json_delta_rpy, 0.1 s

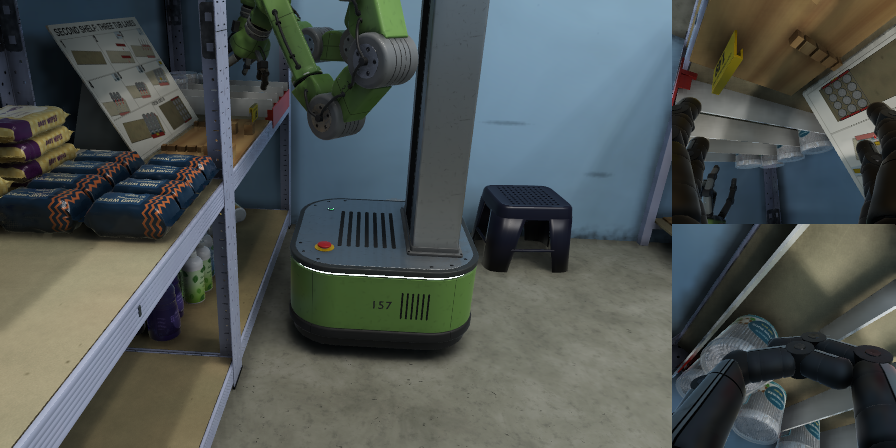R 468 -476 594, 24 -4 -97, -70 68 -21, 0, tips 18 27 96, 18 -3 120, -18 54 147, -18 -54 147. L 392 -85 610, 45 -43 -78, 79 59 13, 126, tips 18 74 147, 18 -74 147, -18 -74 147, -18 74 147. Base. Camera 68 1320 817, 4 -92 -39, -100 -5 3

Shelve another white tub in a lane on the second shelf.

{"right": {"position": {"x": -21.6, "y": 6.2, "z": 1.3}, "rotation": {"roll": 0.0, "pitch": -3.3, "yaw": -2.0}}}
